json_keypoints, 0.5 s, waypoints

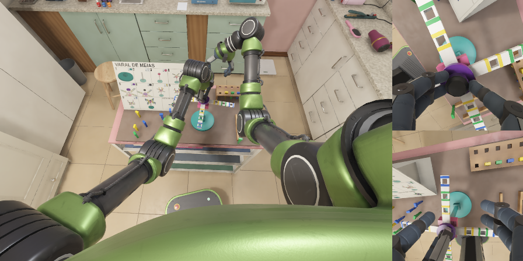R 675 -254 338, 9 13 -99, -29 -95 -15, 65, tips 0 -42 145, 12 41 147, -12 41 147. L 595 -168 263, -1 1 -100, 66 -75 -1, 27, tips 0 23 145, 12 -21 146, -12 -22 147. Base. Camera 96 -16 934, 43 -9 -90, -22 -98 0
{"right": {"points": [664.3, -269.5, 456.2, 687.2, -214.1, 343.8, 662.6, -294.8, 331.4], "thumb": [0.0, -41.6, 145.0], "index": [11.5, 40.9, 146.7], "middle": [-11.5, 40.8, 146.7]}, "left": {"points": [595.2, -168.3, 382.8, 610.1, -185.4, 262.6, 578.9, -149.6, 263.0], "thumb": [0.0, 23.2, 145.0], "index": [11.5, -20.8, 146.3], "middle": [-11.5, -22.0, 146.5]}, "base": [0.0, 0.0, 0.000]}

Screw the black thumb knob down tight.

{"right": {"points": [664.2, -269.3, 456.3, 687.2, -213.7, 343.9, 662.5, -294.9, 331.4], "thumb": [0.0, -42.3, 145.1], "index": [11.5, 41.5, 146.6], "middle": [-11.5, 41.4, 146.7]}, "left": {"points": [594.9, -169.2, 382.7, 598.1, -183.1, 262.6, 591.0, -153.9, 262.8], "thumb": [0.0, 16.1, 143.1], "index": [11.5, -16.0, 145.3], "middle": [-11.5, -16.1, 144.9]}, "base": [-0.1, -0.1, 0.000]}
